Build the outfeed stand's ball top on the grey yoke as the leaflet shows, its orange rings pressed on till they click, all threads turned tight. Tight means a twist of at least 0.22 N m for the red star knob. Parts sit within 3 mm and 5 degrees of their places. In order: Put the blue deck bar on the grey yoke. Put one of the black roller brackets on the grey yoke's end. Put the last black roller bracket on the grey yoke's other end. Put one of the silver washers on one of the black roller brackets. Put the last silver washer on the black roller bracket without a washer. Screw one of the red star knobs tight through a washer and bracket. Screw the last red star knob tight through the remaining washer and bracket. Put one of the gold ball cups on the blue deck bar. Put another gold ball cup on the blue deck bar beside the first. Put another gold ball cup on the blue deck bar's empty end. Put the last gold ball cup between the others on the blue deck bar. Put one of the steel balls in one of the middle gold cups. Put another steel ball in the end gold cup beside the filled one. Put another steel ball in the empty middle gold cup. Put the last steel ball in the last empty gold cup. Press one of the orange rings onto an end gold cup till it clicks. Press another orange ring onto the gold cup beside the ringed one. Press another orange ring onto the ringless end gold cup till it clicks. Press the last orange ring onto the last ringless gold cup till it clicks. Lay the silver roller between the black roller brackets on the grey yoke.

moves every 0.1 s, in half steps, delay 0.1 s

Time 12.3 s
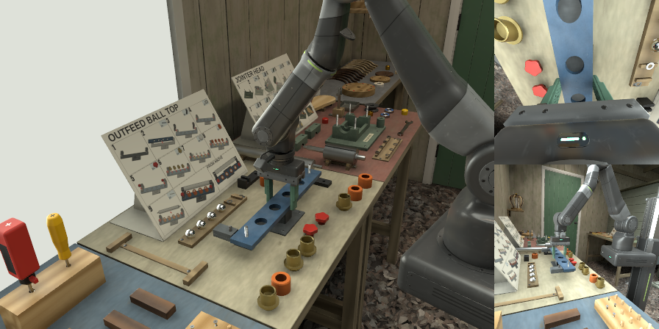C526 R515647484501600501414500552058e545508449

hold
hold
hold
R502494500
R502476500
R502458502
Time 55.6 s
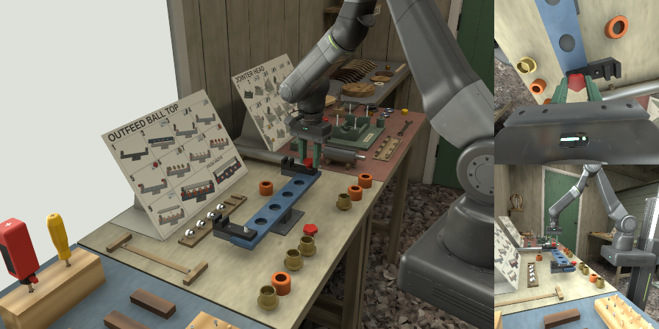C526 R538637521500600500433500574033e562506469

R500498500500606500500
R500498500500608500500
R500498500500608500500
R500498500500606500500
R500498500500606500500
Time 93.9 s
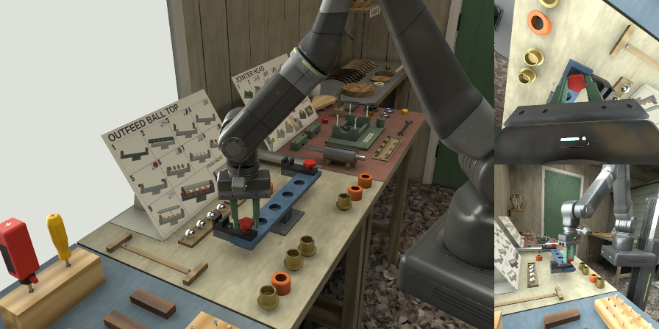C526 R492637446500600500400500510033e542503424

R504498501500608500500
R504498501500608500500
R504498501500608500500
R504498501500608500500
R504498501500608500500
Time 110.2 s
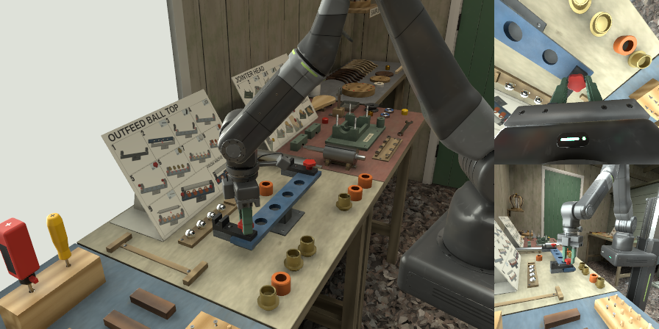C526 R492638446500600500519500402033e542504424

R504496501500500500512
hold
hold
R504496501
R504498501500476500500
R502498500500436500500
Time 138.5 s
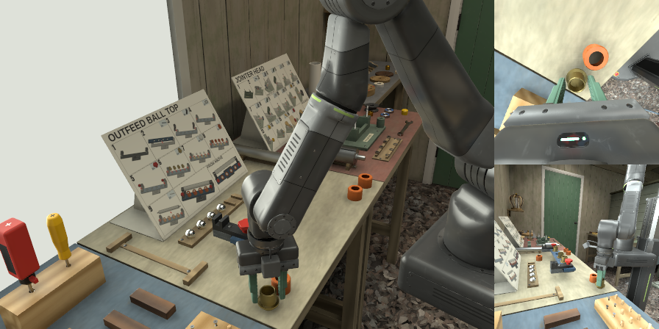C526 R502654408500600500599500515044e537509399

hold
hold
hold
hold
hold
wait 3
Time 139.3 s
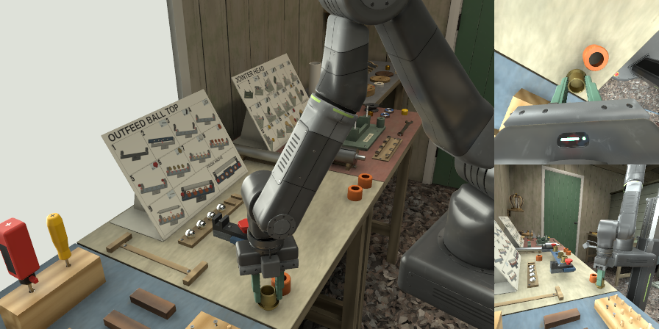C526 R502654408500600500599500515032e537510400

R502494500
R502474500
R502450502
R507428516500494500500
R511420537500488500500
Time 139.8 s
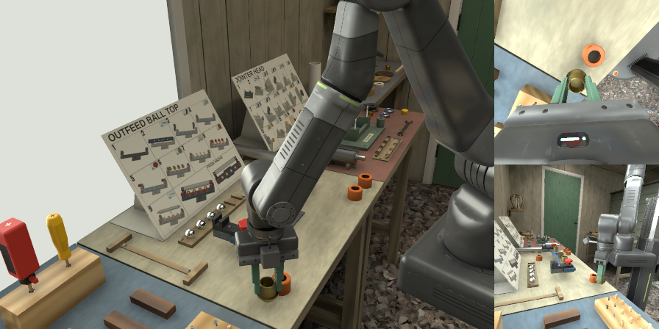C526 R502647409500600500599500516032e541506401

R516428564500482500500
R519444586500476500500
R523460598502472500500
R524474605502468498500
R523482607502468498500
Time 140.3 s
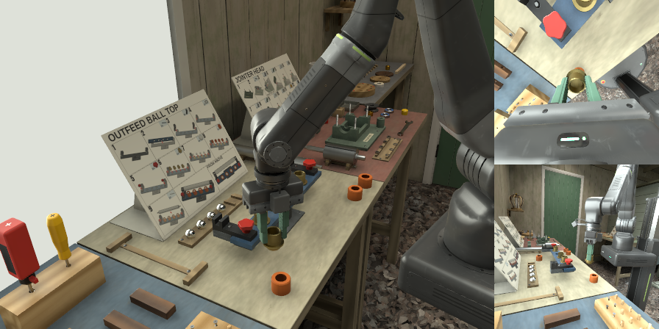C526 R507631429499600499593501537032e555495413

R523486609502468500500
R525488609500468500500
R525488609500468500500
R523488607502466500500
R523492607502468500500
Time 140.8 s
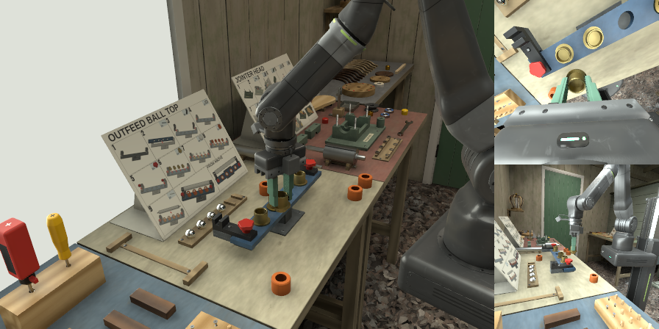C526 R513627459500600499578501563032e558493429

R522498604502468500500
R523504600502470498500
R520518594502472498500
R516534581502476500500
R512544553502484500500
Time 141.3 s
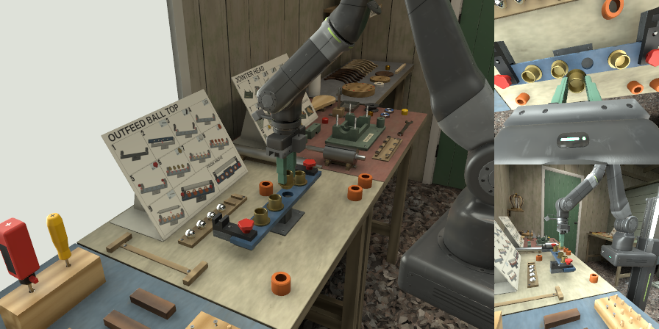C526 R518629486500600499557501582032e558497444

R507542526502492500500
R503526507
R502508500
R502500498500500500500
hold
hold
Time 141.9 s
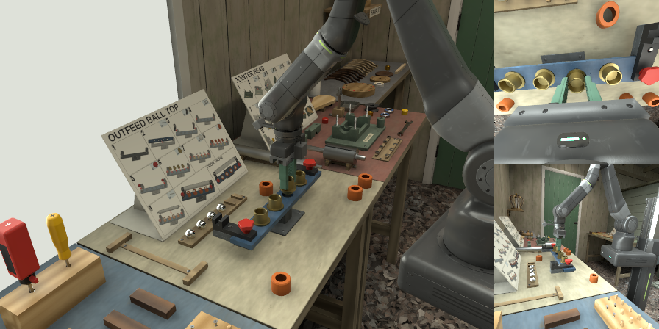C526 R520637491500600500552500585032e554502451

R500504500
R500512500
R500516500
R502514498
R502508498
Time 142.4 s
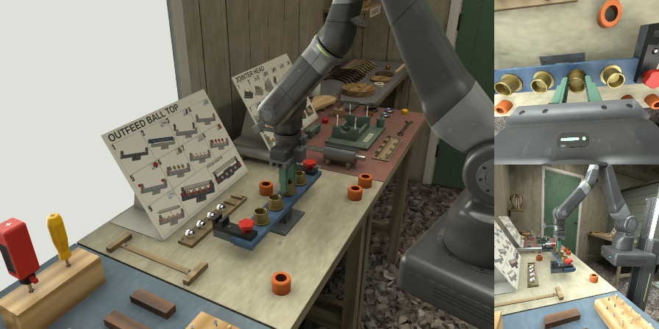C526 R519640491500600500552500585032e552503452

hold
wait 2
R502500498
R502504498500500500512
R500504500
hold
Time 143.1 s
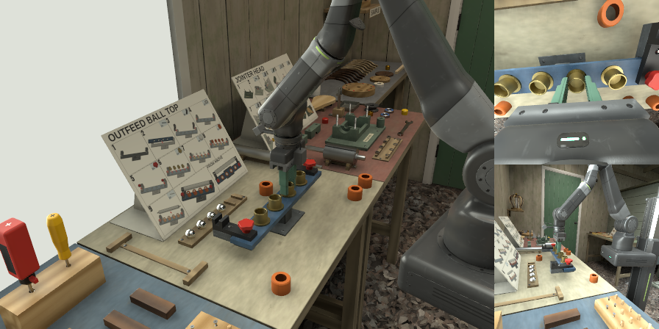C526 R519641491500600500552500585032e551504452

hold
R502498498
hold
R502496498
R502478498
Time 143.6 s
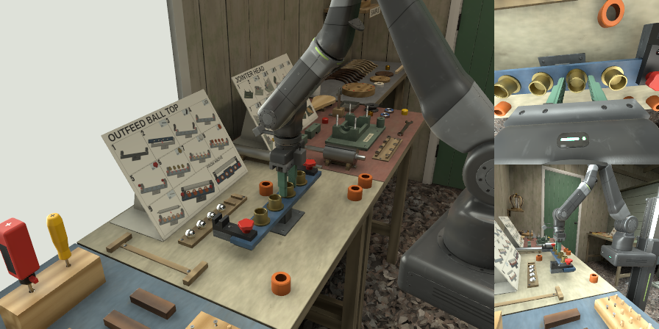C526 R519641491500600500552500585044e551504452

R500456500500498500500
R485448501500492500500
R465454501500484500494
R438476502500472500500
R418498504500462500500
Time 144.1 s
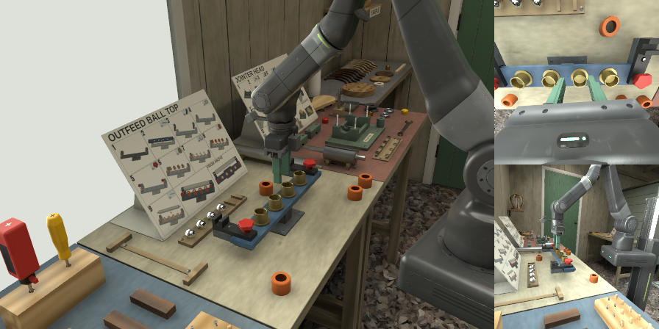C526 R514631492500600500544500590044e555500449

R407518506500458500500
R405528505500458502500
R409534504500460502500
R413536505500462502500
R420540504500464500500
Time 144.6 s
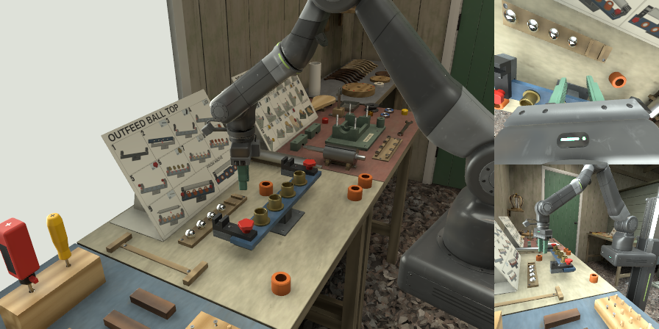C526 R488637493500600499507500600038e540512450

R430544504502468500500
R453544503502478502500
R475536501500488502500
R492518500500494502500
R498504500
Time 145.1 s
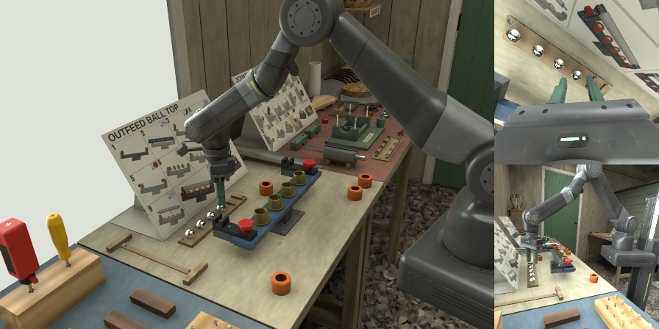C526 R474648494501600500485501599038e528526452

R502498500
hold
hold
hold
R502510498
R502522498
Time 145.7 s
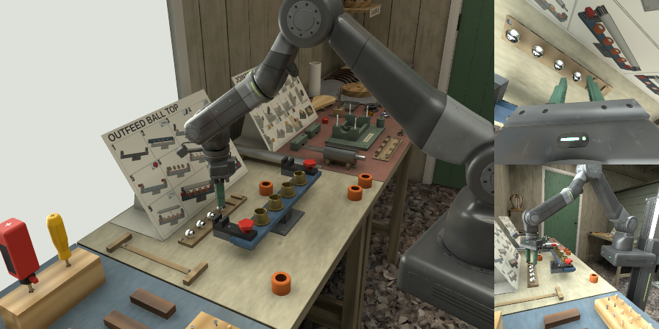C526 R474649494500600500485500599038e528526452

R502526500
R502520500500500500477
R502510500
hold
hold
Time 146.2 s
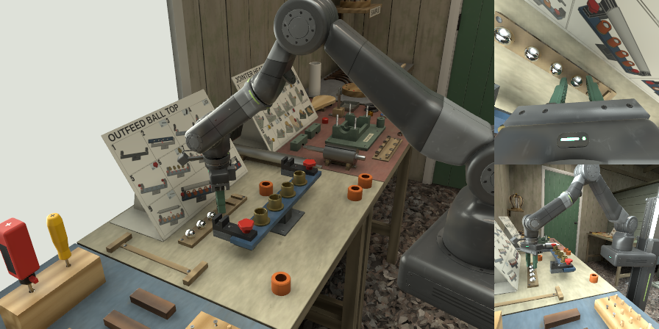C526 R474654494500600500485500599026e526530453

hold
hold
R504494499
R507476497500502500500
R509452496500504500500
R525430489500512500500
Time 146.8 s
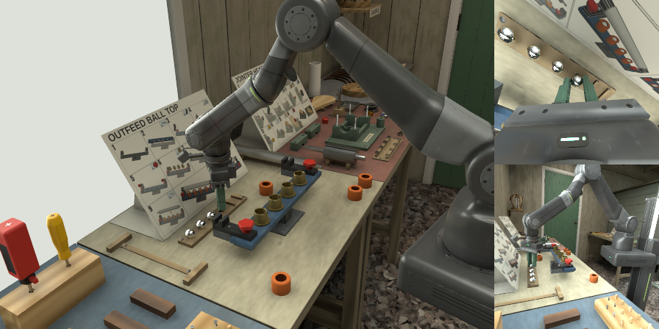C526 R475651494500600500486500599024e526528453

R543420480500524500500
R561426469500534500500
R575440462500540500500
R584456458500546500500
R588466457498548500500
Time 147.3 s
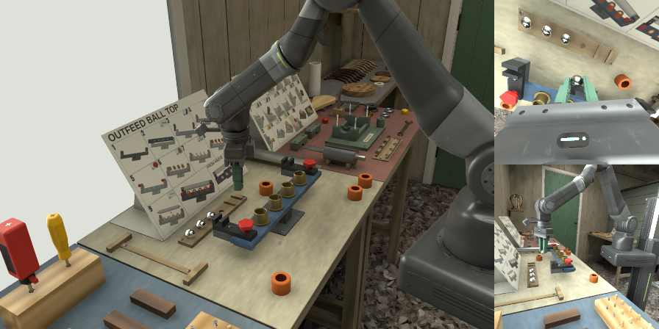C526 R489633486499600500514500599024e540510447

R586478456498548500500
R579490461500544500500
R559506471500532498500
R537518481498518498500
R518520491498508500500
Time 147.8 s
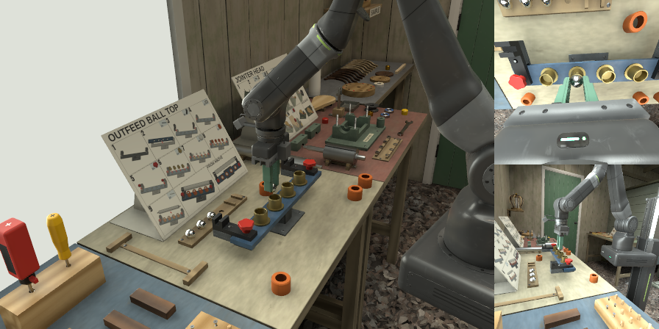C526 R509631477500600500550500587024e553499440

R507518497
R502516500
R502516500
hold
R502502498
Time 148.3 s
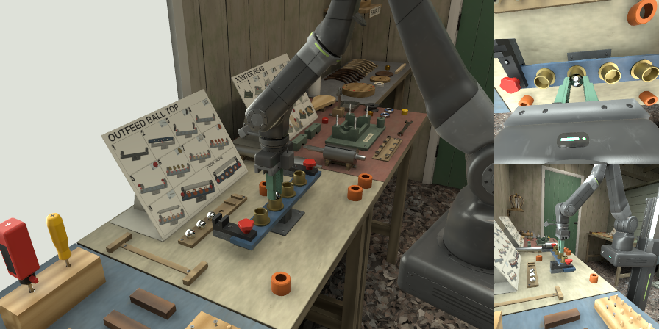C526 R510636476500600499552501586024e550501441

hold
hold
R502498500500500500511
hold
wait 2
R502496498
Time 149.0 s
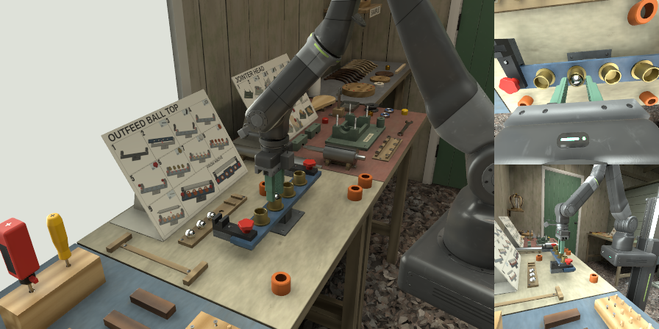C526 R510636476500600499552501586035e550501442

R498480500502498500500
R489464502502494500503
R466470505500482500500
R438488512500470500500
R417512518500460500500
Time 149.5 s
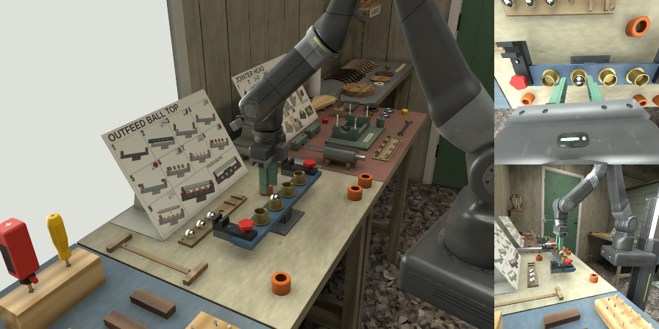C526 R505630477500600500543500590038e552500440

R406526520500454500500
R404536519500454500500
R407540518500456502500
R415544516500458502500
R425546516500462502500
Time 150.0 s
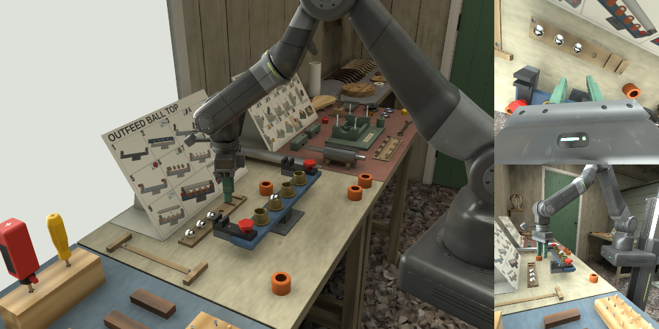C526 R479639482500600499503501600038e535514444

R449544512502474502500
R470538506502486500500
R487520502500494500500
R498506500500498502500
R504498501
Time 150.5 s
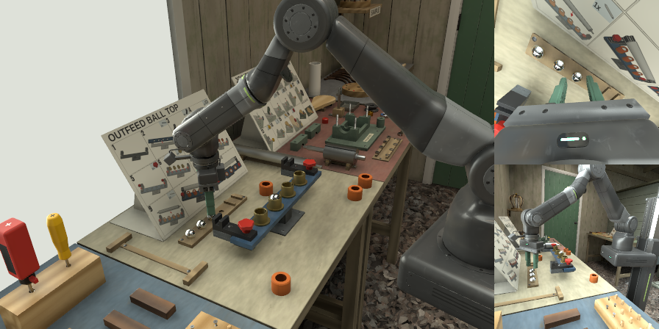C526 R468649484501600500485500599038e525527447

hold
hold
hold
R502508500
R502520500
R502524500
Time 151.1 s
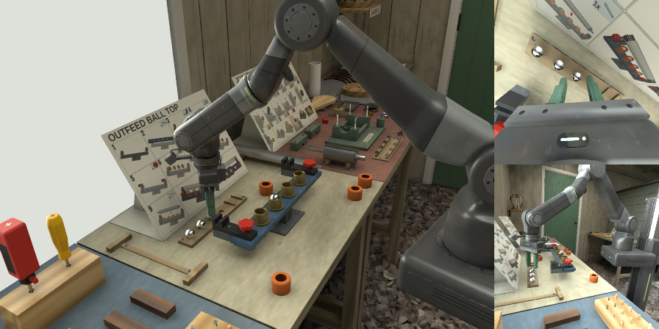C526 R468649484500600500485500599038e525527447

R502520498500500500477
R502512498
hold
hold
R502494500
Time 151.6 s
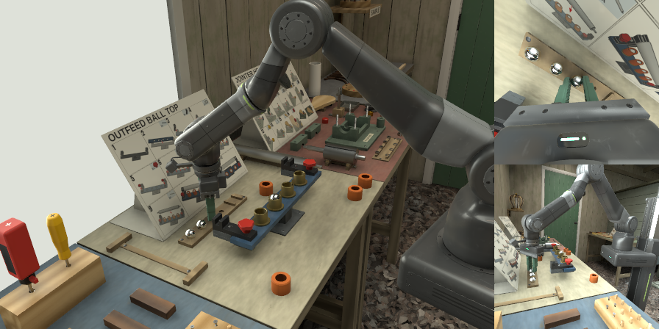C526 R468654484500600500485500599024e523530447

R504476499
R509452496500504500500
R524428484500514500500
R540418471500524500500
R557426459500532500500
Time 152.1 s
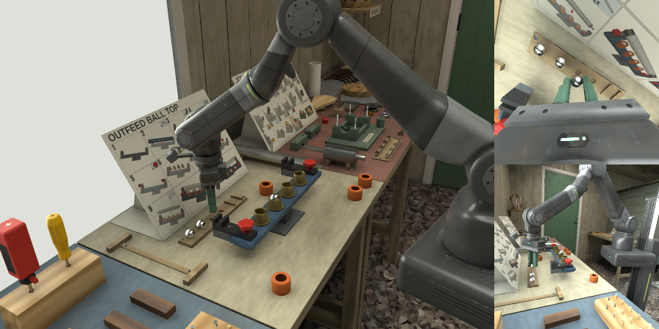C526 R470645483500600500490500599024e527523445

R569440451500540500500
R576456446500546500500
R579468442498548500500
R579478444498548500500
R573488450500544500500
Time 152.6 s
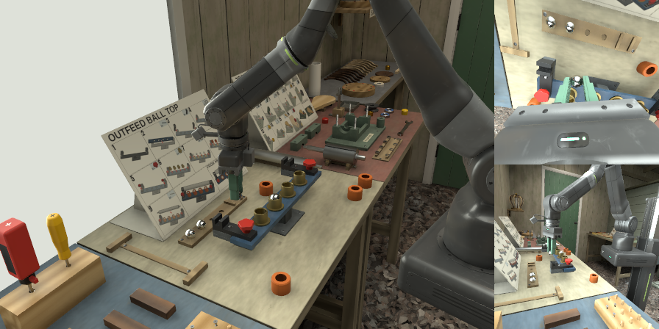C526 R489630469499600500528500596024e543504436

R555506462500532498500
R533518476498520498500
R515522489
R507518497
R502516500
